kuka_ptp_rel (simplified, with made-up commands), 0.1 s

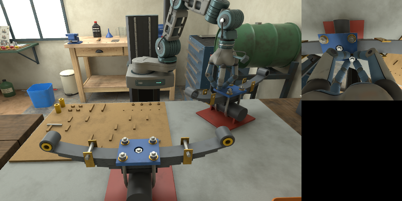R joints -64 34 17 95 -1 68 139, 470 345 166, 0 0 -100, -33 -94 0, 19, tips 0 -19 156, 20 0 157, 0 19 157, -19 0 156. Torso joints 592. Base. Camera 1216 35 487, -89 1 -46, 2 100 -2

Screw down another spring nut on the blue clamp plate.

PTP_REL {A1 1.09, A2 -1.47, A3 -0.23, A4 0.41, A5 0.11, A6 -0.14, A7 -10.92}
GRIP(19.6)
